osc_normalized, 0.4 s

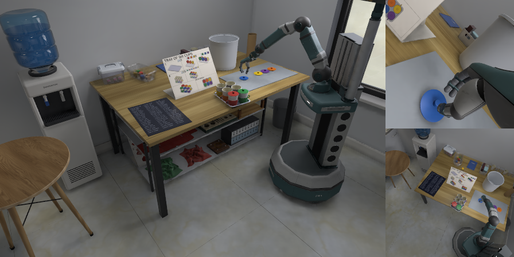R 475 -423 821, 0 0 -100, 68 -73 0, 26, tips 15 26 124, 21 67 125, 4 67 125. Base. Camera 919 1623 1678, 0 -83 -56, -100 3 -4

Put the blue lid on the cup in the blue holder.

[0.002, 0.001, -0.213, 0.000, 0.000, 0.000, 0.61, 0.006, 0.047, -0.014, 0.000, -0.025, -0.006, 0.000, -0.012, -0.006, 0.000, 0.000, 0.000]
